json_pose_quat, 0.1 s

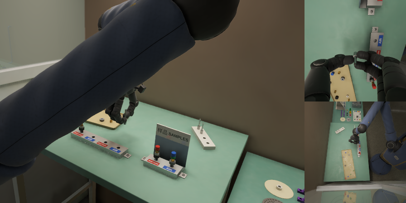R 412 -642 89, 0 -1 -100, -64 76 -1, 2, tips 0 -14 159, 15 13 160, -15 8 159. Base. Camera -394 -479 501, 88 -30 -37, -28 -95 9
{"arm": {"position": [0.412, -0.642, 0.089], "rotation": [0.000, 0.343, -0.939, 0.008], "gripper": 0.002, "thumb": [0.000, -0.014, 0.159], "index": [0.015, 0.013, 0.160], "middle": [-0.015, 0.008, 0.159]}, "base": [0.000, 0.000, 0.000]}

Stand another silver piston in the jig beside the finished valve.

{"arm": {"position": [0.420, -0.588, 0.088], "rotation": [-0.002, 0.355, -0.935, 0.003], "gripper": 0.000, "thumb": [0.000, -0.011, 0.157], "index": [0.015, 0.009, 0.158]}}
